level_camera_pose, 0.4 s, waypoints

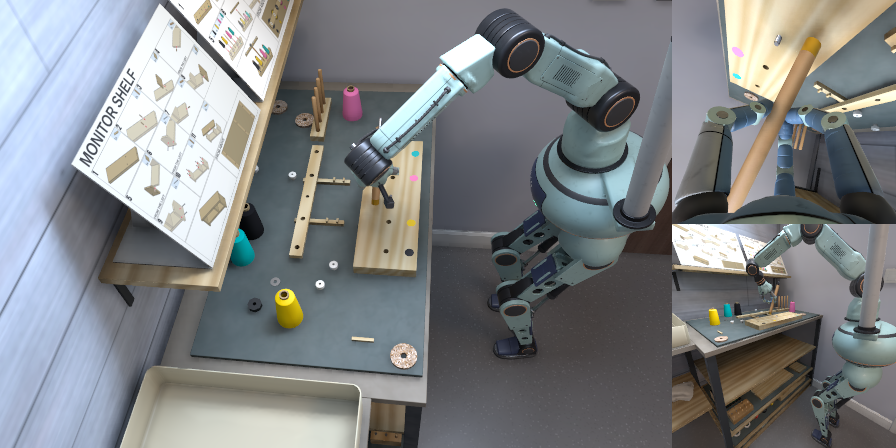R 14 1044 966, 5 78 62, -99 -3 12, 11, tips 0 -22 146, 5 7 142, -7 6 142. Base. Camera 2053, -6 79 61, 100 8 0
R503761492505578562401497512011t500500500i500500500m500500500 B500500500

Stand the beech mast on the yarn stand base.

R511758491510556582401499513011t500533479i498478492m508478489
